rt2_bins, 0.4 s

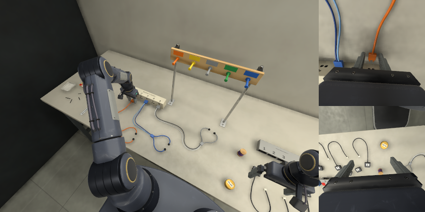R 308 -280 186, 0 0 -100, 0 100 0, 110. L 514 498 18, 9 0 -100, 1 100 0, 40. Base. Camera 39 36 769, 54 28 -79, 46 -89 0

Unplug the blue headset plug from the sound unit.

0 128 128 128 128 128 128 0 128 126 147 128 128 128 162 128 128 128
